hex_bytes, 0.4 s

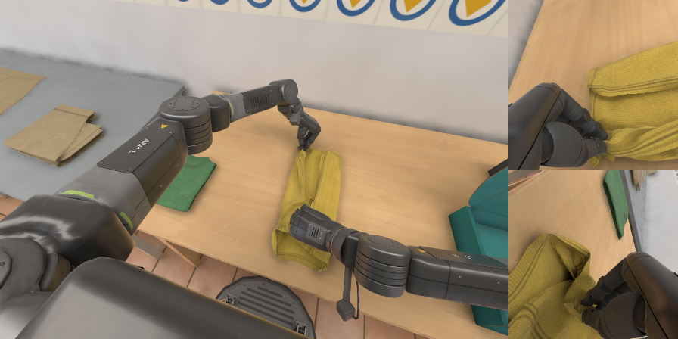R 123 511 194, 17 83 52, -94 -2 34, 0, tips 13 41 124, 21 52 126, 1 50 126, -13 47 122, -27 49 109. L 171 530 493, -5 99 -12, -99 -6 -10, 0, tips 15 -40 126, 22 -51 126, 3 -48 125, -13 -47 122, -28 -49 109. Base. Head 18 51. Camera 567, -1 80 60, 100 2 0

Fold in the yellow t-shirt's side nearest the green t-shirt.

7499BA6D38159657F9FFF8008008008008008008008008008008008008008008007E88B07588357AB802FFF800800800800800800800800800800800800800800800800800800800800
